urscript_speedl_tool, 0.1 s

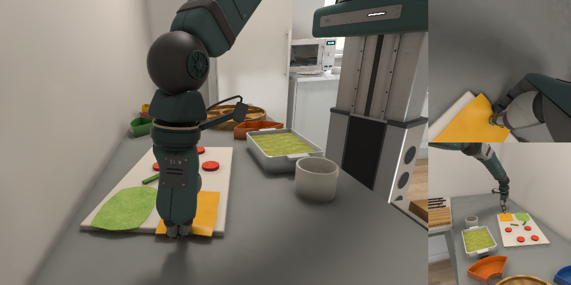R -56 252 322, -7 86 50, -11 49 -86, 0, tips 15 45 125, 15 61 126, 6 44 74. Base. Camera 283, -2 36 93, 100 4 0

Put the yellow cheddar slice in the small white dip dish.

speedl(in_tool([-0.007, -0.046, -0.053, 0.00, 0.00, 0.00]), a=5)
rq_move(254)
set_thumb([0.000, 0.000, 0.000])
set_index([0.000, 0.000, 0.000])
set_middle([0.000, 0.000, 0.000])
set_base([0.000, 0.000, 0.00])
